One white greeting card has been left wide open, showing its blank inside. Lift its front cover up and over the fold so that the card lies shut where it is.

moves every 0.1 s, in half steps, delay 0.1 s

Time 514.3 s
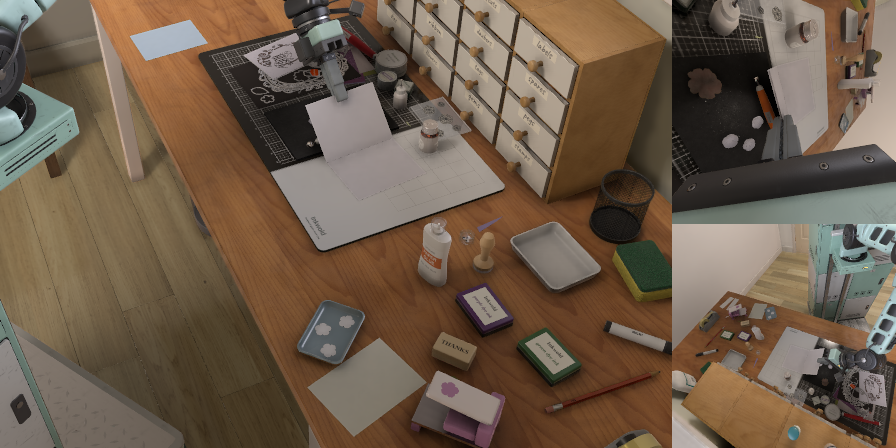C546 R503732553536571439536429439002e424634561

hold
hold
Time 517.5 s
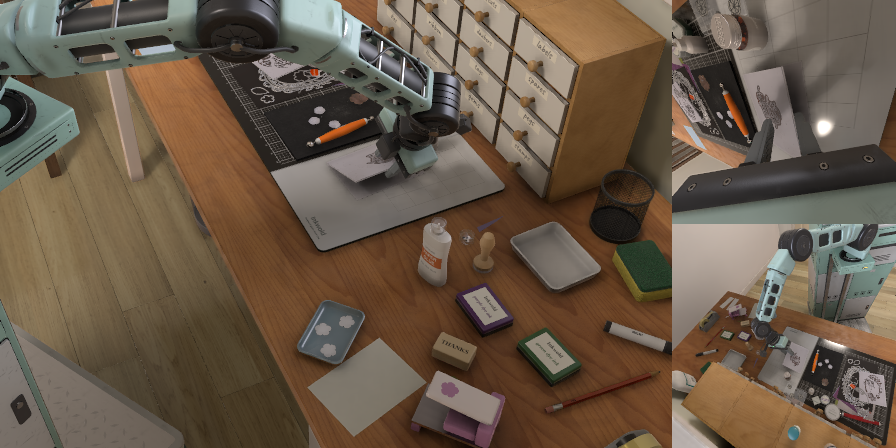C546 R522743520477589540545546423030e469640480

R506518486486500492500
R507508482488500492500
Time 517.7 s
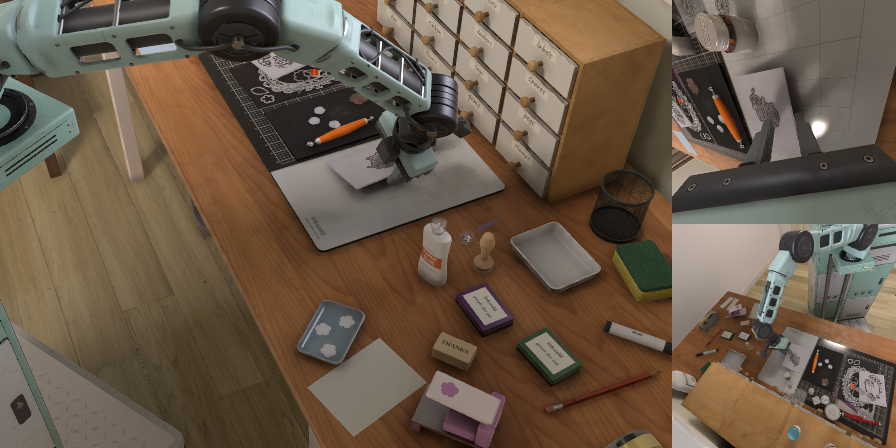C546 R523745519478590537545543422030e469640481

R506498488492500494500
hold
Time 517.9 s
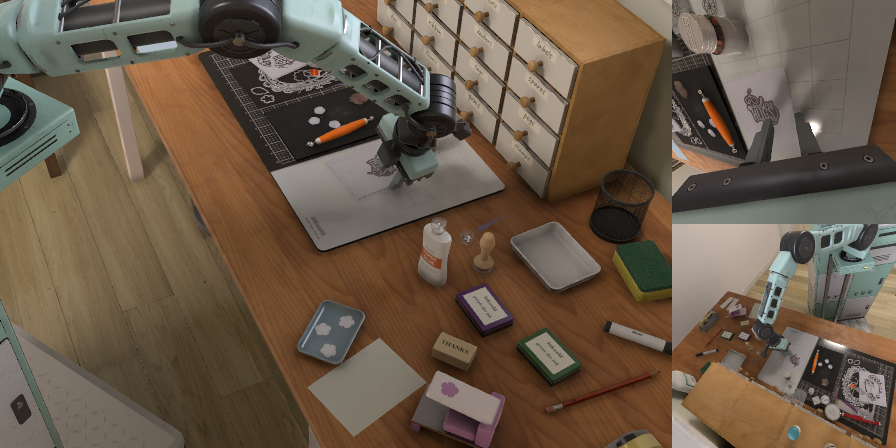C546 R524745518481592533547538420030e469639482

hold
hold
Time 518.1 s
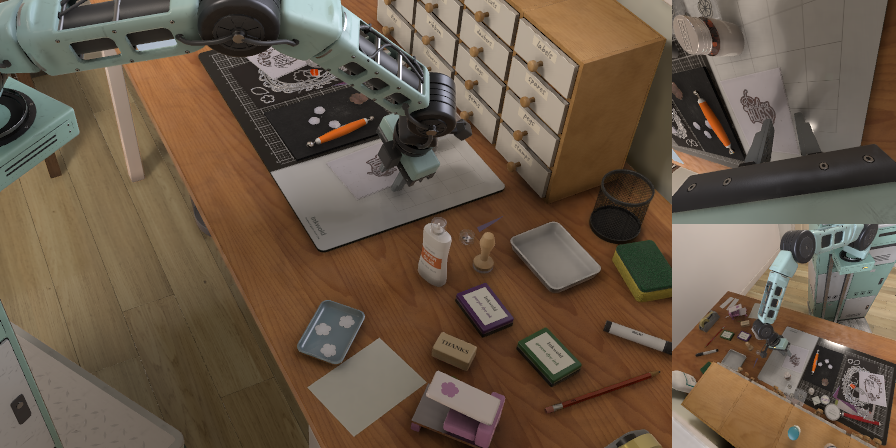C546 R524745517481593532547538420030e469639482

hold
R500484496492500496500
R502466492486500490530
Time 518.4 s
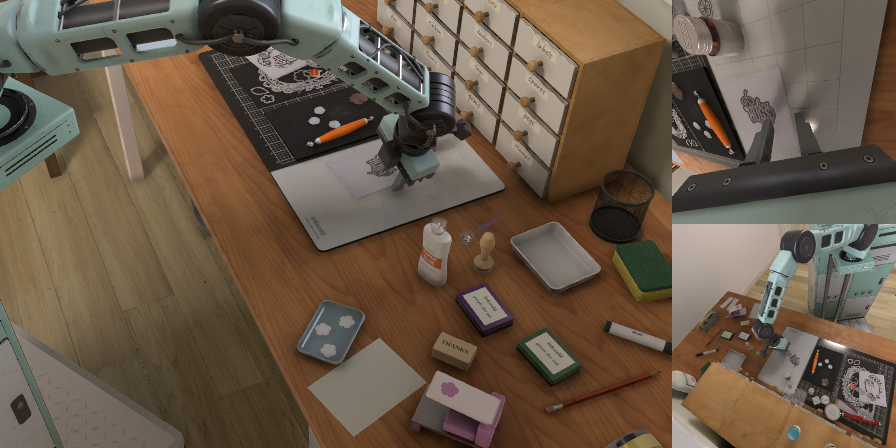C546 R524745517482593531547536419030e469638483

R502440494478500487500
R498422498474500485540
